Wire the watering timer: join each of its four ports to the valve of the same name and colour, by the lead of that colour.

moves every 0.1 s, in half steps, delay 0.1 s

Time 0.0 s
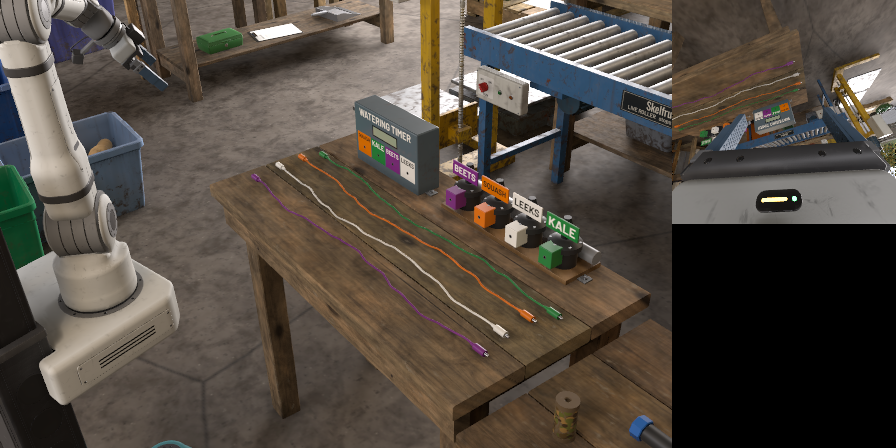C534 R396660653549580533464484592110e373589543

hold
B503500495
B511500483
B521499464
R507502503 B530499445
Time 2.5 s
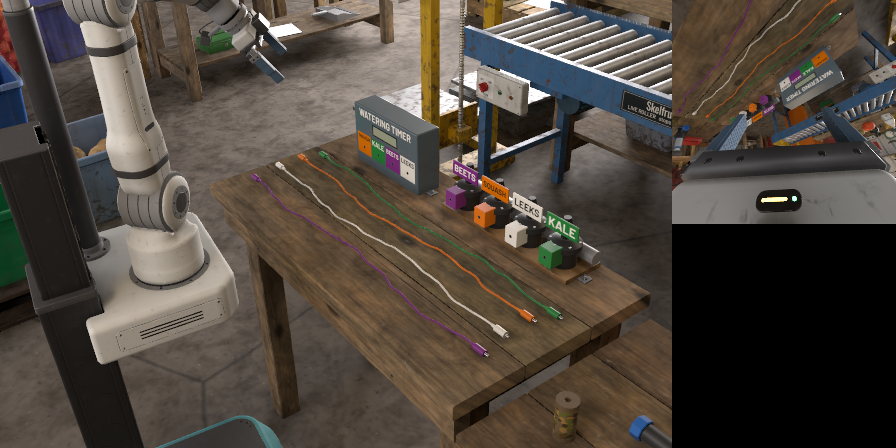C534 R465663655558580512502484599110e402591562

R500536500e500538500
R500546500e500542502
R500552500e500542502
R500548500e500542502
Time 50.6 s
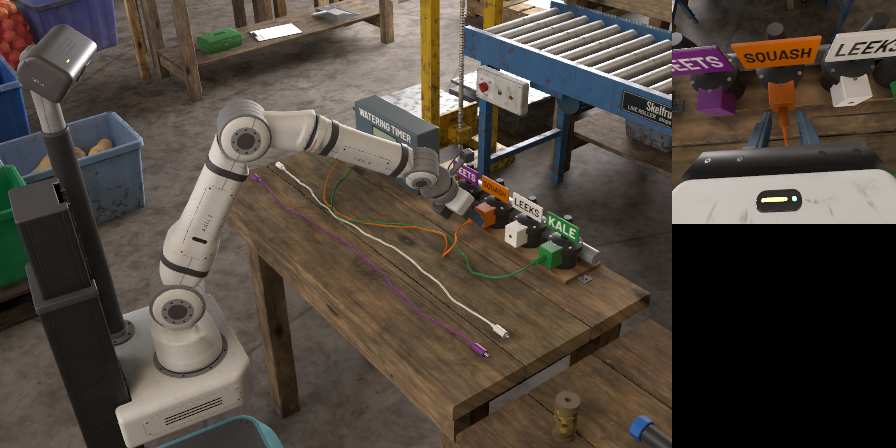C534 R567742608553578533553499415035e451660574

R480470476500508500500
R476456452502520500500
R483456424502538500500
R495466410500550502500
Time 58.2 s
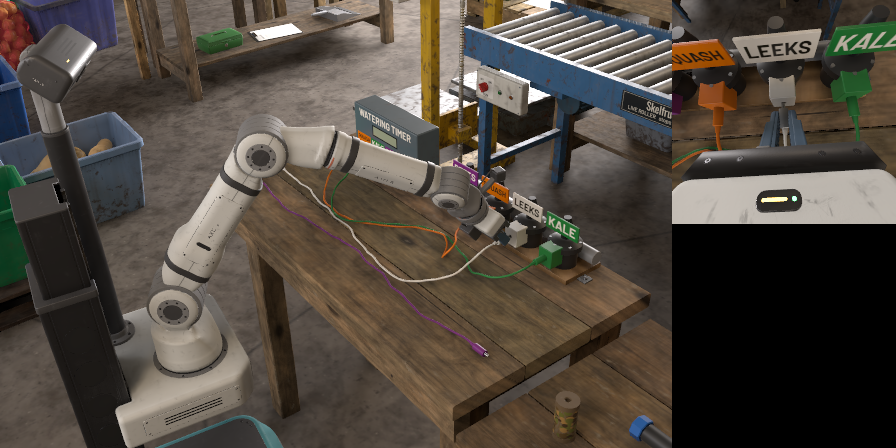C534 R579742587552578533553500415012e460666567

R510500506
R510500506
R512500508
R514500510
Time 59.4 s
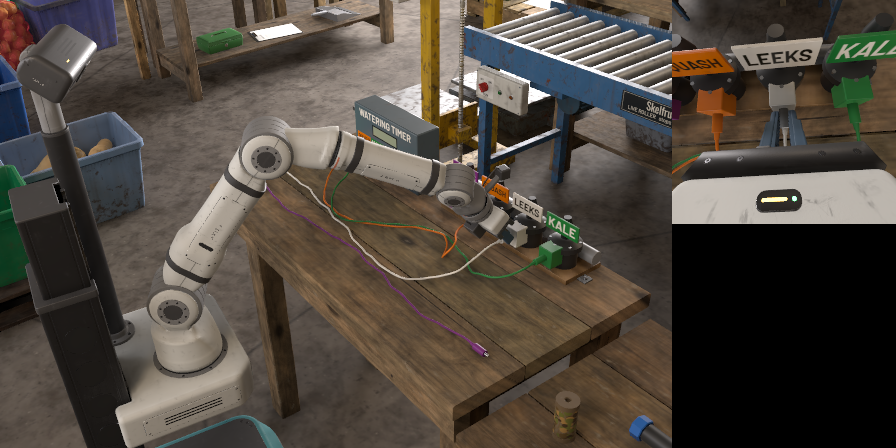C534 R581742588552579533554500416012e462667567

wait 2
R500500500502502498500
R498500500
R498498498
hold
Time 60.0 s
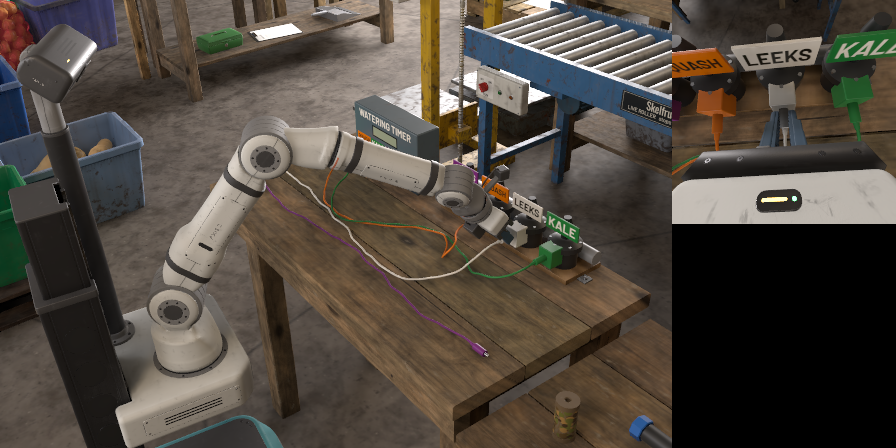C534 R581742588553578533553500415012e461666567

hold
R498498498500500500524
hold
hold
hold
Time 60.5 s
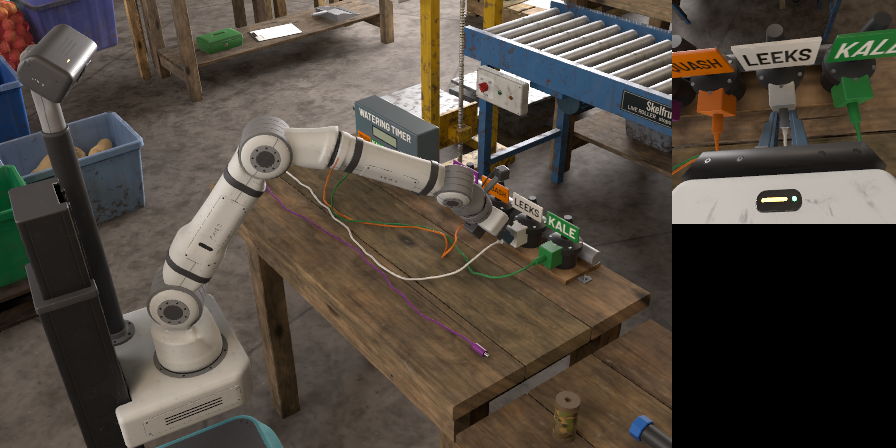C534 R581742588553578533553500415023e461666567

hold
hold
R488490500500498500500
R468470498500496500500
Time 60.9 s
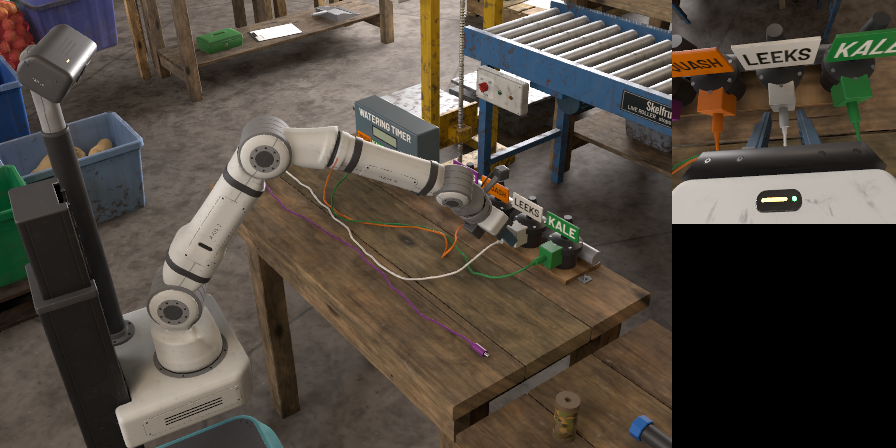C534 R580741588552578533553500415036e460666567

R440456513500490500500
R414456545500480500500
R405468575500472500500
R405482591498470500500
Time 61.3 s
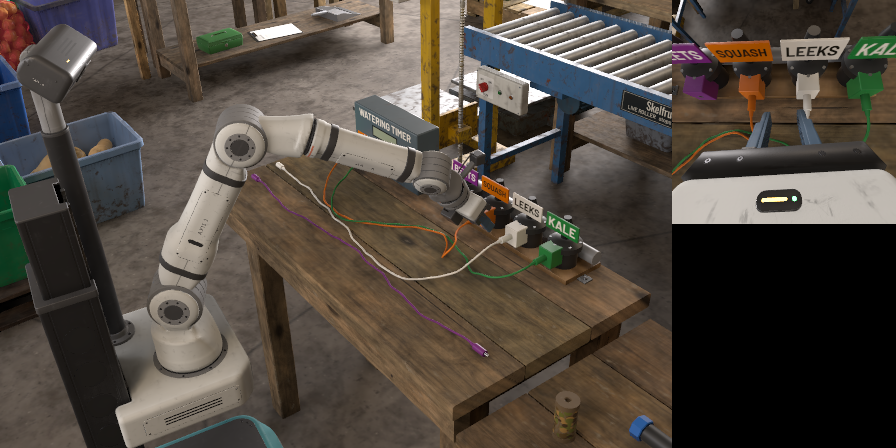C534 R563733596548578540564500423036e447658568

R409492597500468500500
R411496601500464502500
R411496601500462502500
R411498603500462502500
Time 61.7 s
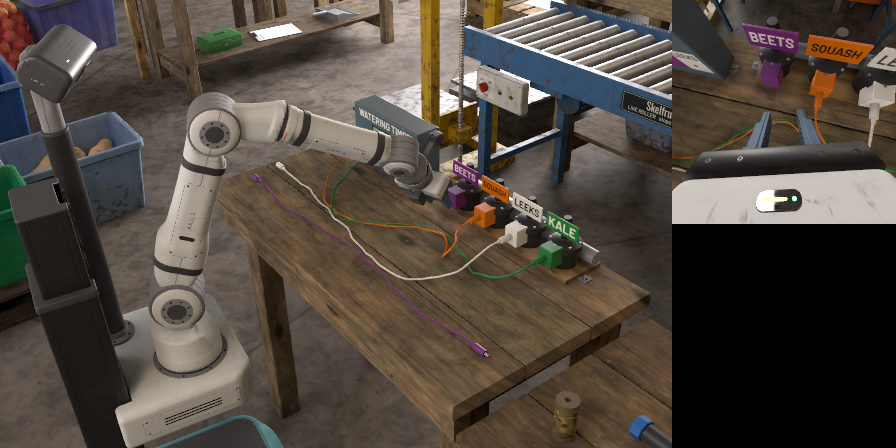C534 R544731618536579550581499442036e436654572

R409496601500462500500
R409496599500460500500
R407498599500460502500
R405500597500460502500
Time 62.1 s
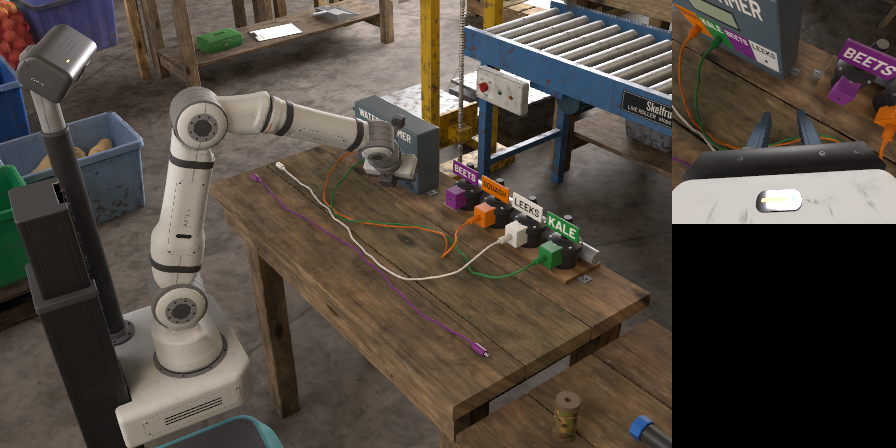C534 R524731639520579558595499468036e429652575

R403500595500460500500
R401502591502460502500
R399506589500460502500
R397506589500460500500
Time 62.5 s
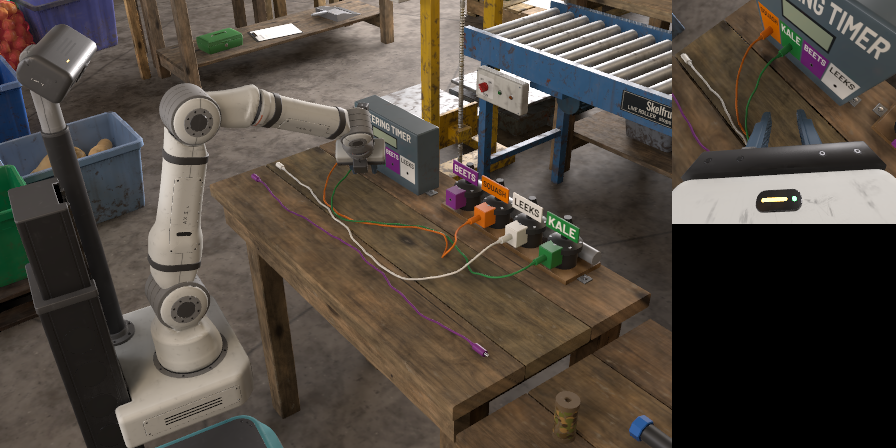C534 R502731659502579561600500496036e426652579

R397504587500460500500
R397506585500462502500
R399508585502464502500
R399510587502464500500
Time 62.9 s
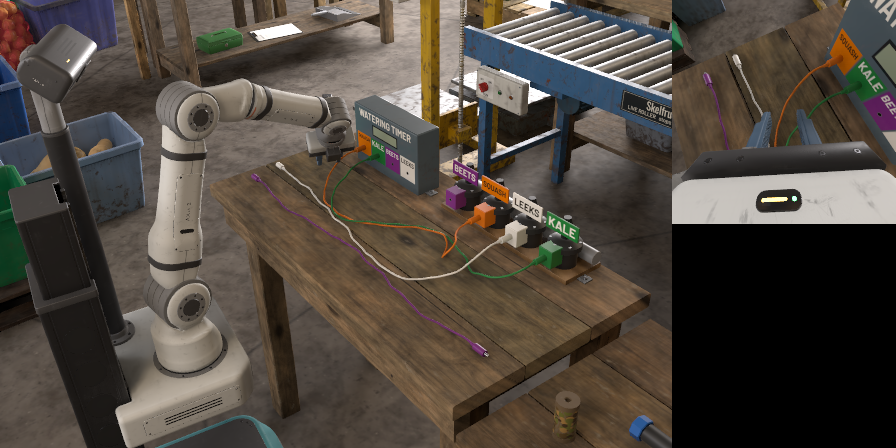C534 R480733678485579559597500525036e424652584

R403516587500466500500
R407526589500468502500
R421534579500474502500
R441536565500480500500
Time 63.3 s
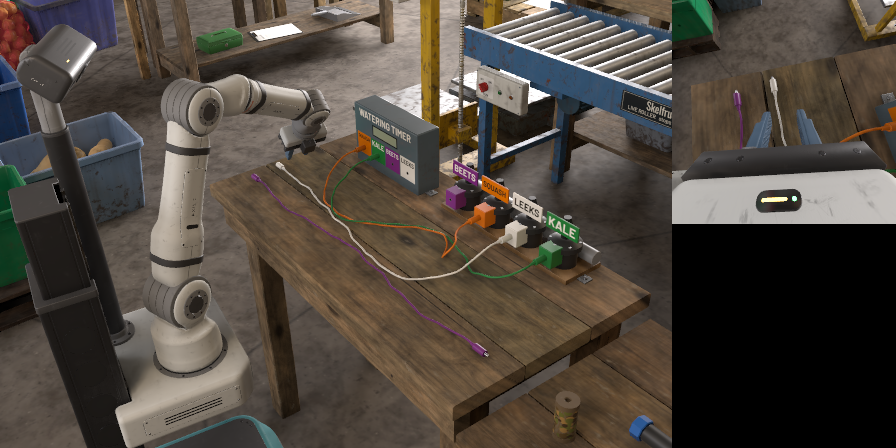C534 R459739697471579553588500548036e425655595

R462530544502488500500
R482520526
R492510512
R498502504500500500500
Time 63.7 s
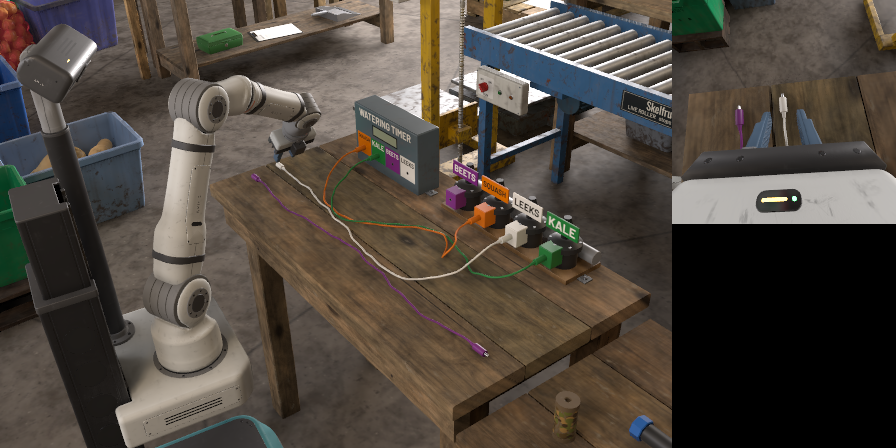C534 R455743702469579553586500551036e427657600

hold
R500500500
hold
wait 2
R496510508500498500492
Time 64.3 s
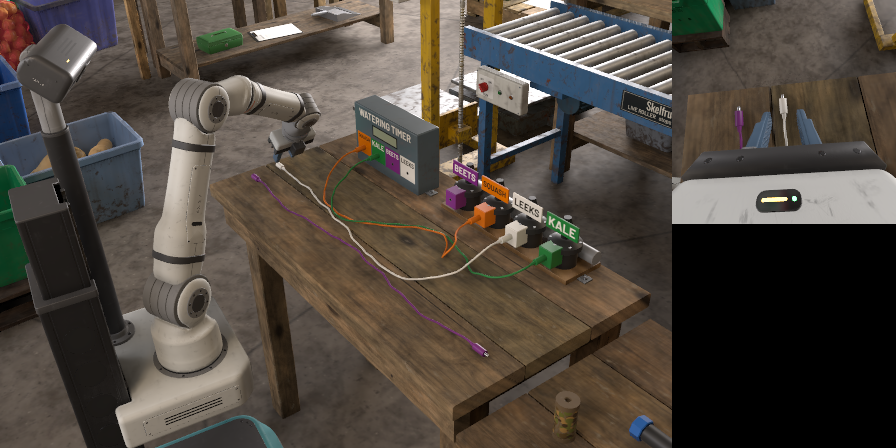C534 R455743702469579553586500551036e427657601

R490522518
R486534524
R486536522
R490532514
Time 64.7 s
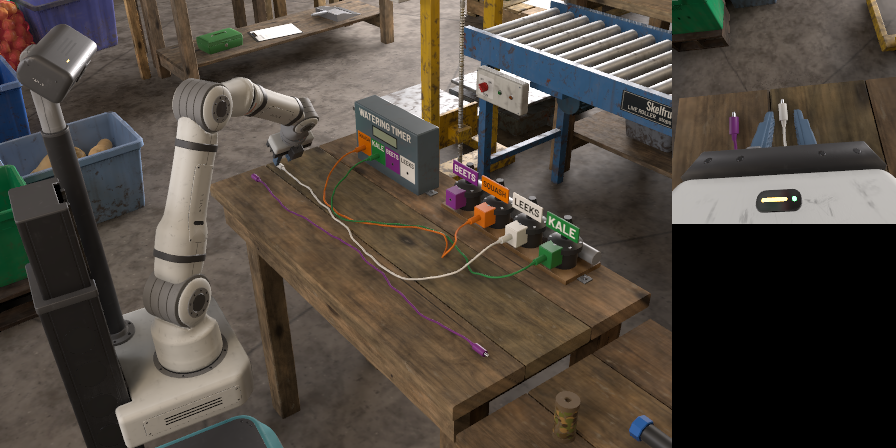C534 R452749707468579552586500552028e428660605

R494522508
R496510504
R498506502
hold
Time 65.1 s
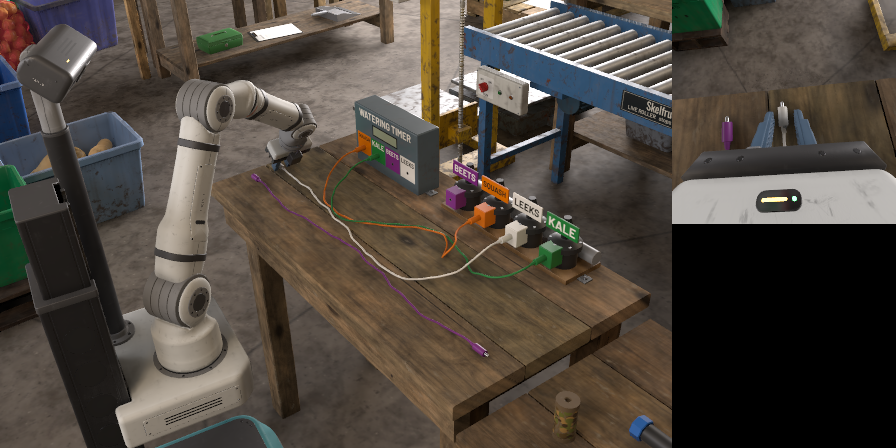C534 R451753708469579552586500552028e428660607

R500500500
R500500500500500500472
hold
hold
hold
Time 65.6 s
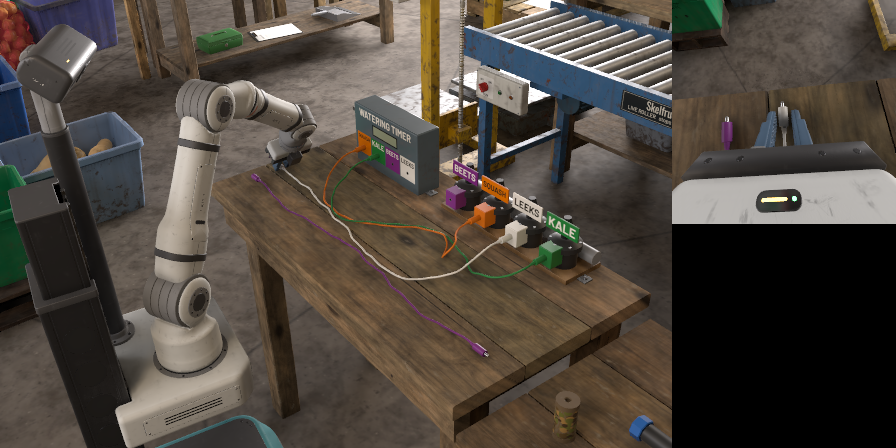C534 R451753708468579552586500552013e428660607

hold
hold
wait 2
R508472494500506500500
R522444484500514500500
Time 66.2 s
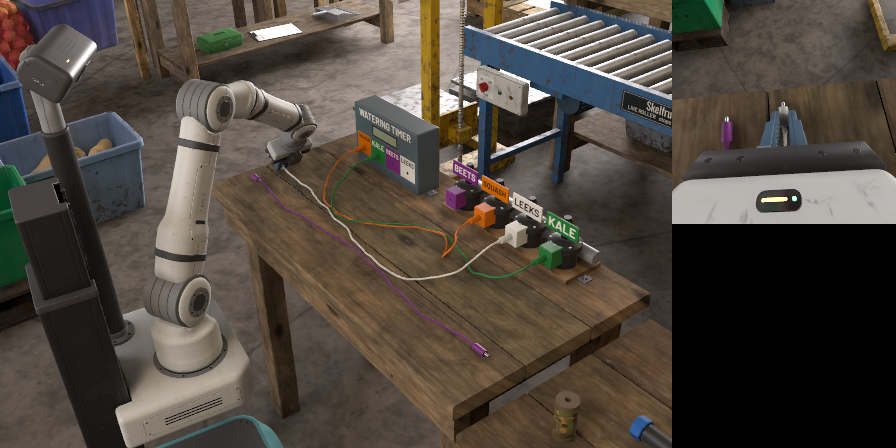C534 R452751708469579553587500550012e428660606

R548430468500530500500
R572434457500546500500
R585450449500552500500
R587468447500554500500
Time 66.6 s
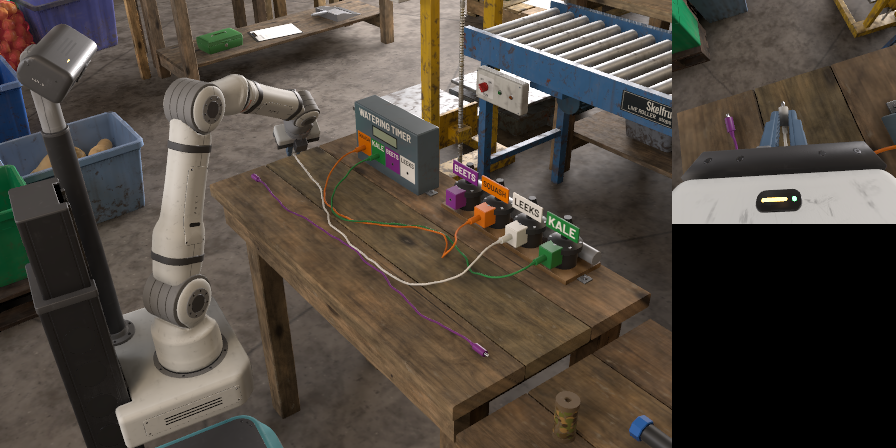C534 R466737699486579560597500522012e424654594

R589482449500554500500
R585486449498554500500
R583488447498554500500
R583492445500554500500
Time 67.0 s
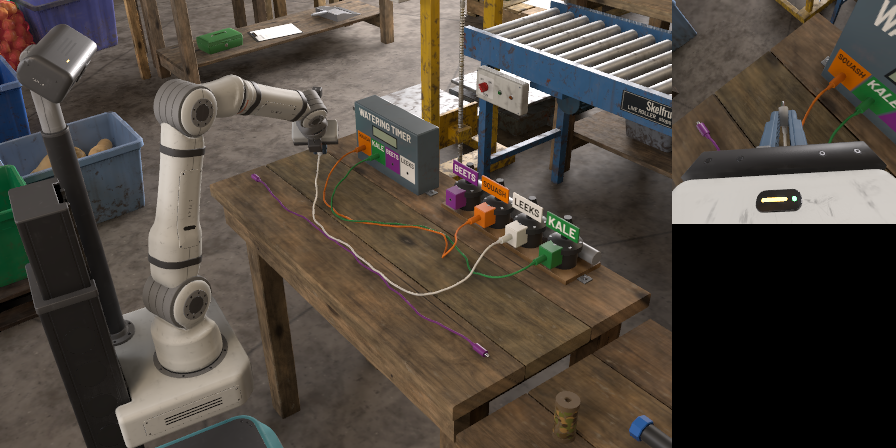C534 R487734686514579560597501477012e422652587

R581494441500554498500
R579498439498554498500
R579502435498554500500
R581508429500554500500
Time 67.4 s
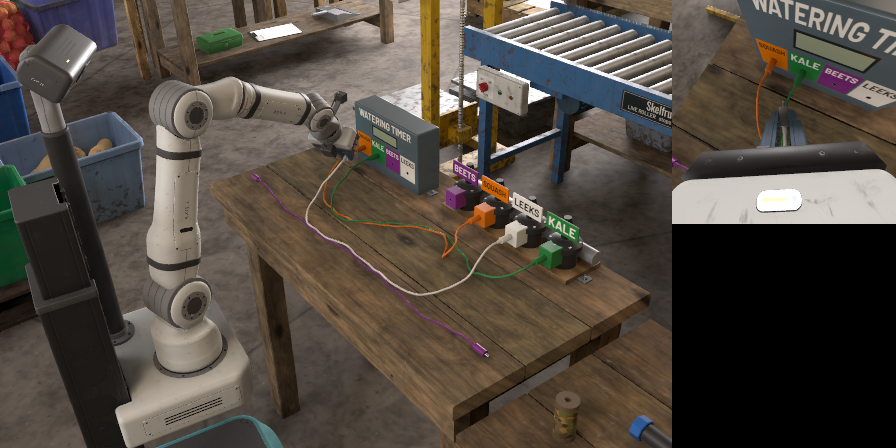C534 R502733674534579551583500444012e421652583

R583516425500554500500
R585526427498552500500
R574536453498540500500
R558540483498526500500
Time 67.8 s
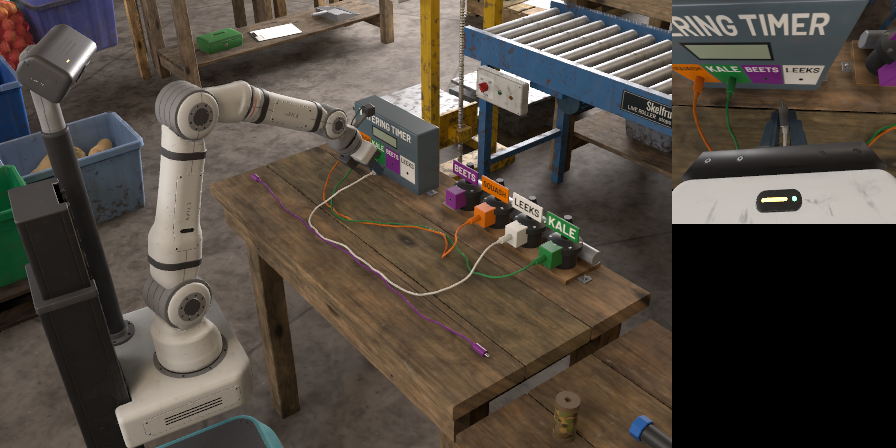C534 R521739660550579535556501417012e426653585

R538528502500514498500
R522512506
R508502504500500500500
hold
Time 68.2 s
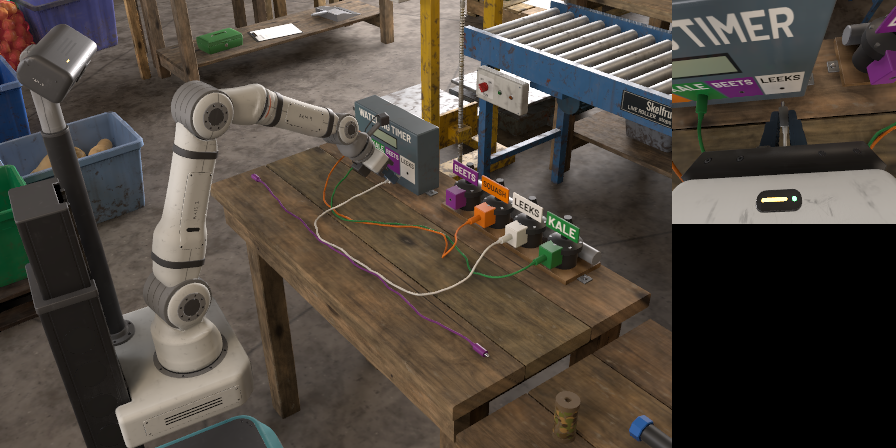C534 R526742661552579533553500415012e431655588

hold
hold
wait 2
R504498502
R508498504
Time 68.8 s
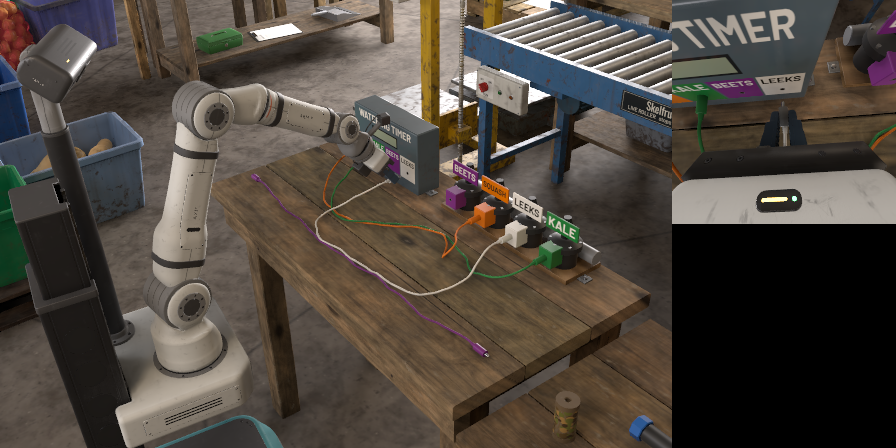C534 R526742661552579533553500415012e431655588

R510500506
R510500506
R510500506
R510498506
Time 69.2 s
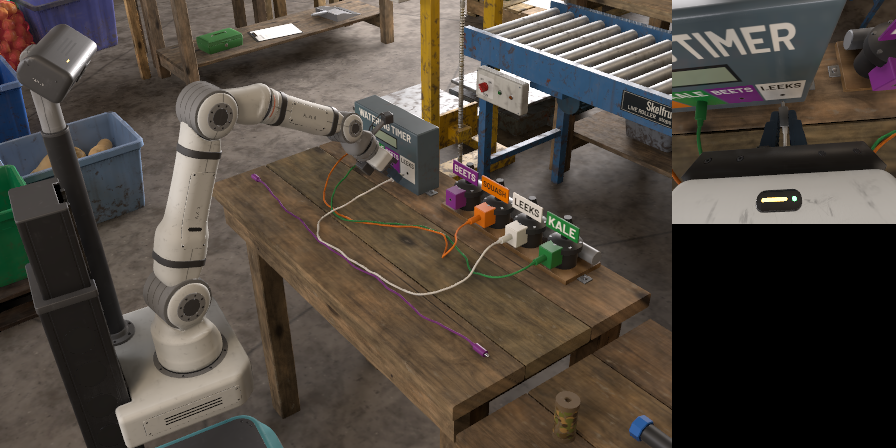C534 R528742663551579532553500415012e433656590

R508498506
R508498506
R510500506
R510500506
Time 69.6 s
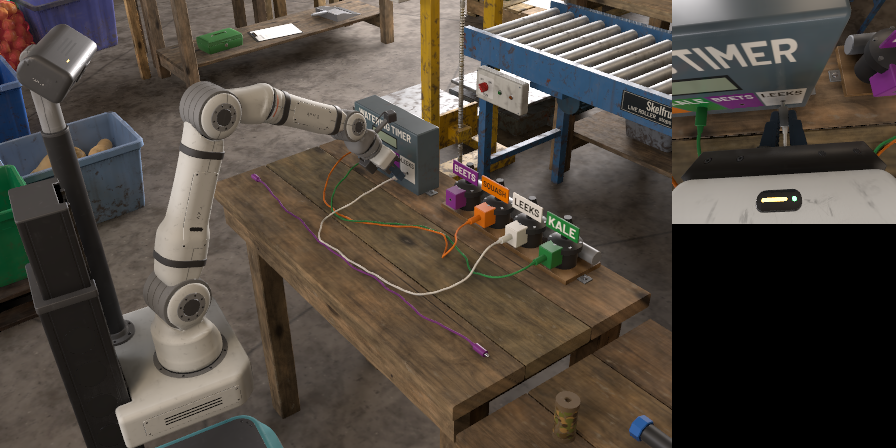C534 R530742664552579533553500415012e434656591

R510502506
R512502508
R514502508
R516502510
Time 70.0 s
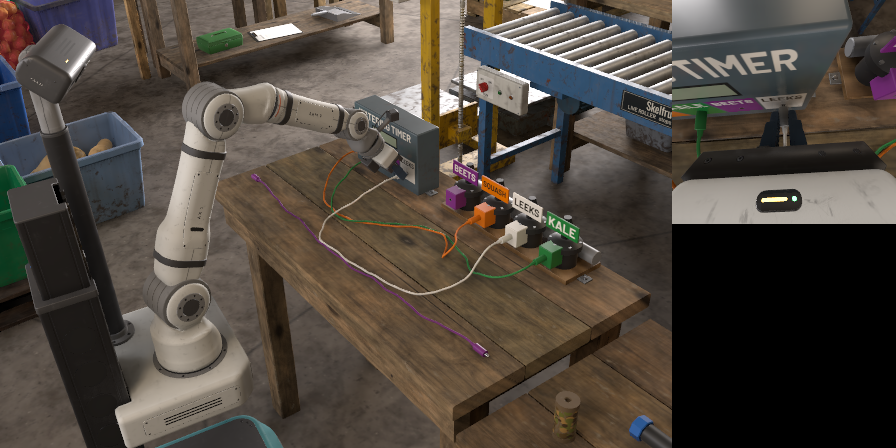C534 R531742664551580532553500415012e435657592

R518502512
R520502512
R518500512
R520500514
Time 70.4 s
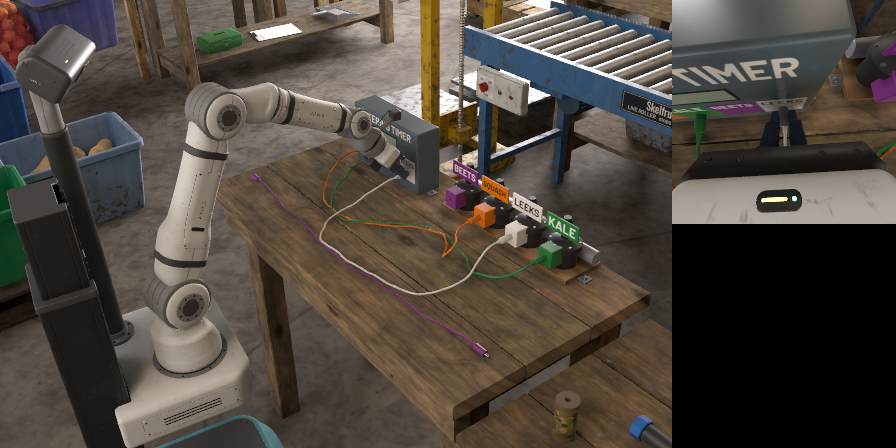C534 R532742665550581531553500415012e437658593

R504502502500500500500
R502500502502500496500
hold
hold
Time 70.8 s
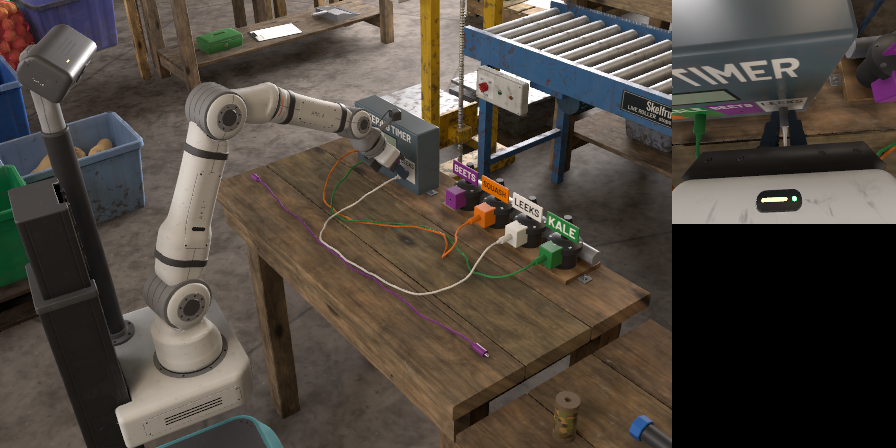C534 R532742665551580532553500415012e436657592

hold
hold
R500498500502500498500
R498498498
hold
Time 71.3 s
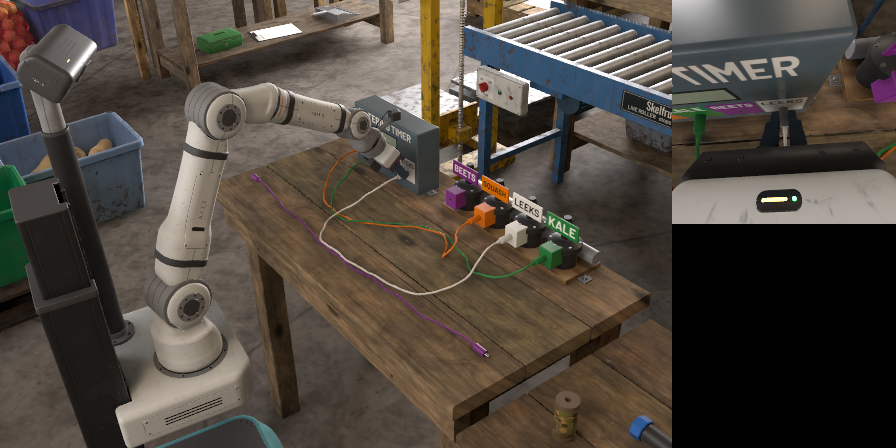C534 R532742665551579532553500415012e436657592

hold
R498498498500500500524
hold
hold
R498500500
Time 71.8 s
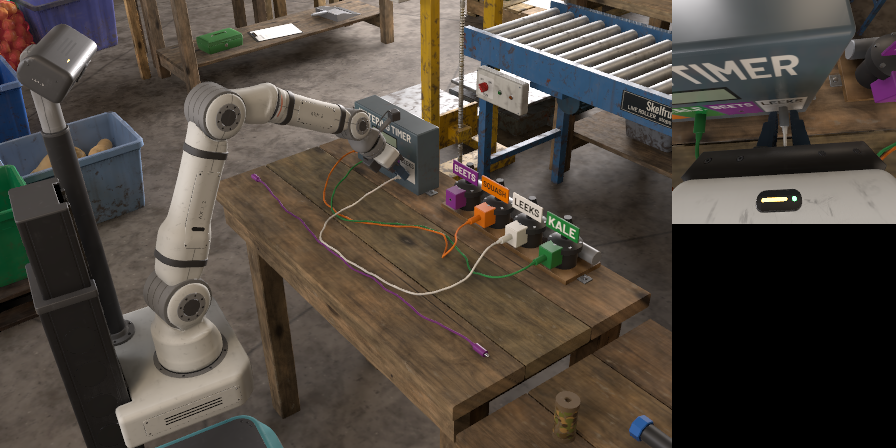C534 R532742665552579532553500415026e435657592

hold
hold
R488490496500498500500
R468470492500494500500
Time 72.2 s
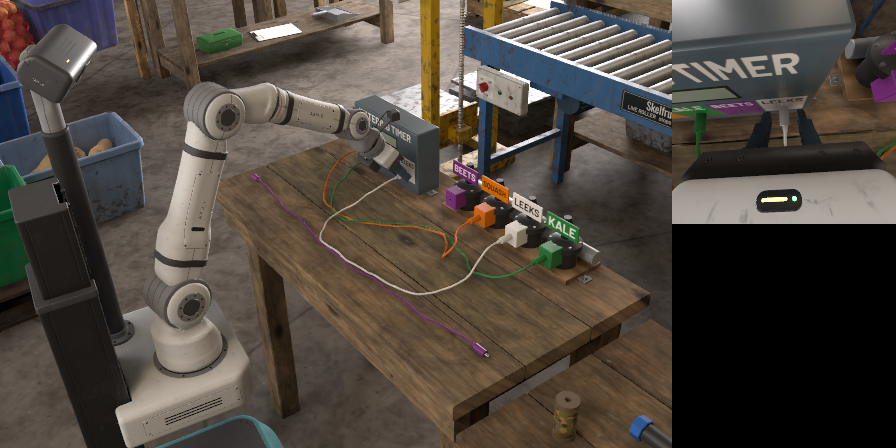C534 R531742665551579532553500415036e434657591

R438456497500480500500
R406456511500462500500
R392464527500450500500
R392478537500446500500
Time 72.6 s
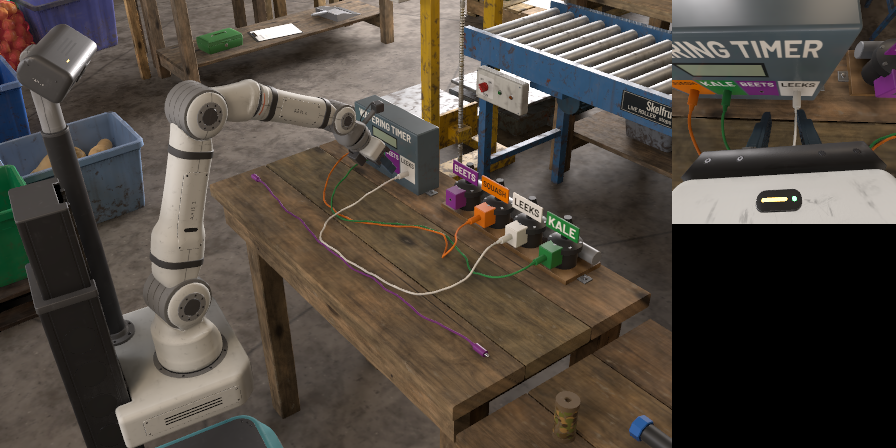C534 R516733666544579542569500428036e423652583

R396490541500444500500
R398496539500444500500
R400498535500444502500
R400500531500444502500
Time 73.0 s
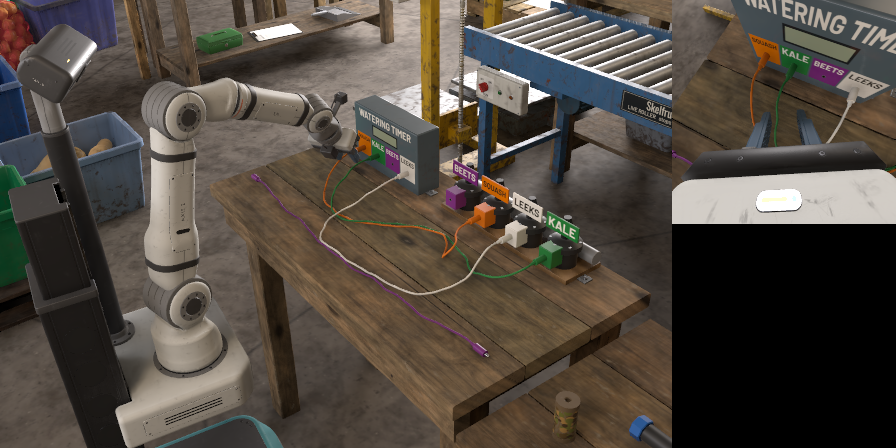C534 R493731674524579556592499461036e417650579

R400502527500444502500
R398504521500444500500
R396506517500444500500
R394510513500444502500
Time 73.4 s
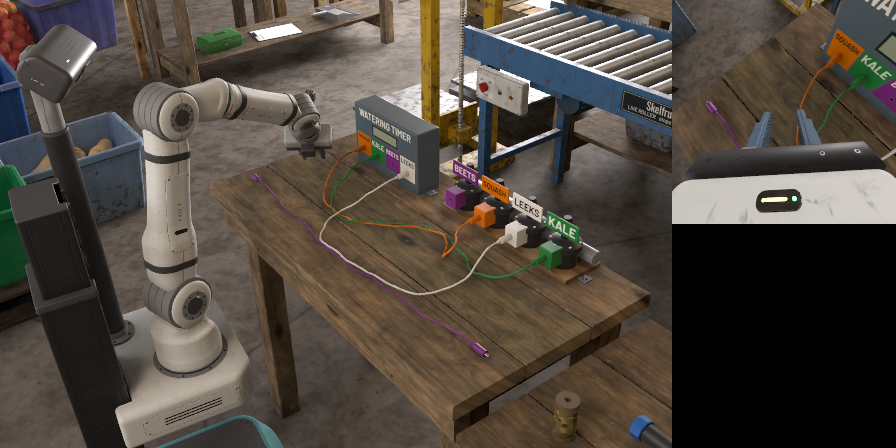C534 R468732679496579561600499507036e414650578

R392518517500444502500
R390528523500444500500
R400536527500450500500
R426540529498462502500
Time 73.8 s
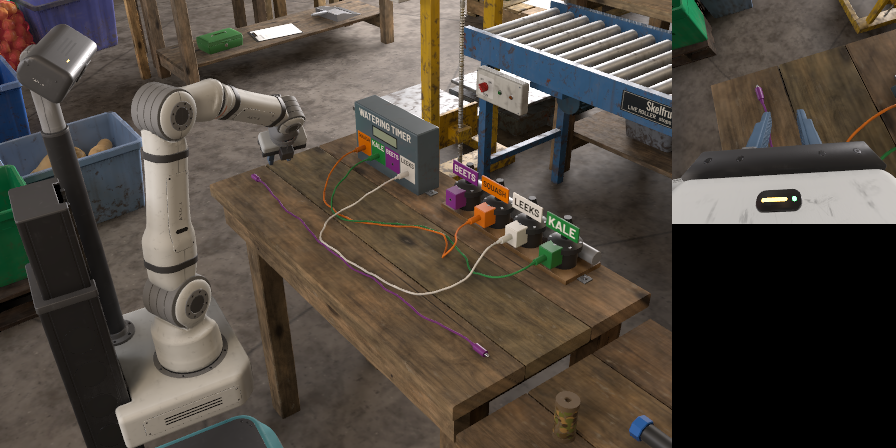C534 R448736683475579556591499542036e414650582

R454536526498476502500
R476526518500488500500
R490514510
hold
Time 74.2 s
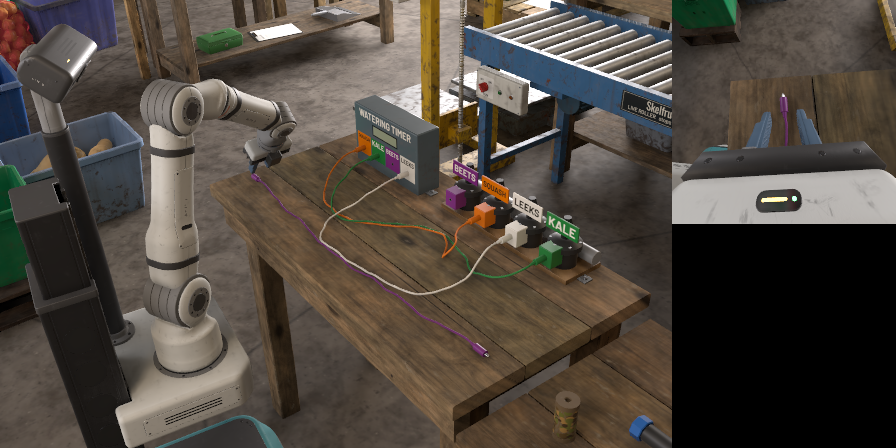C534 R439743688467580551583500555036e417652588

hold
hold
hold
R496510508500500500492
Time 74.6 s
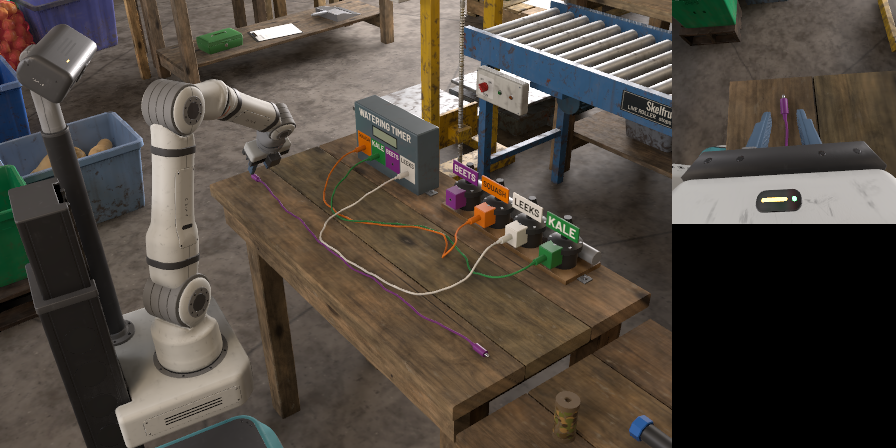C534 R439743689467579551584500555036e417652588

R490522516
R486532522
R486536520
R490530514
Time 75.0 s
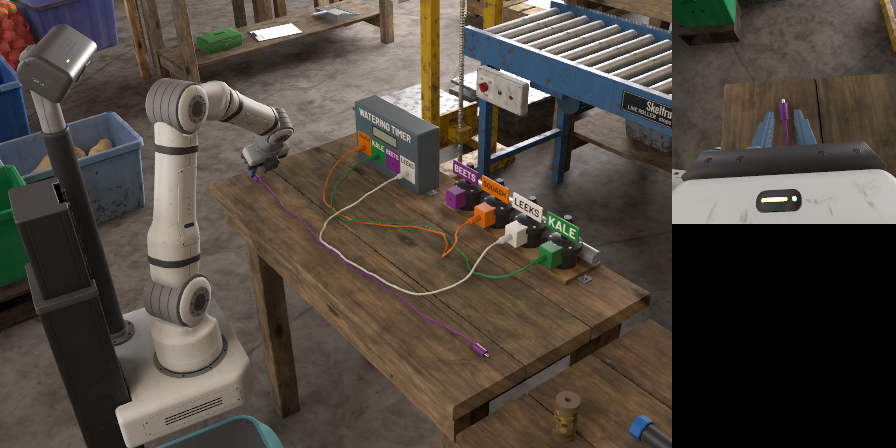C534 R436750693467580551583500555028e418653593

R494522508
R496512504
R498506502
hold
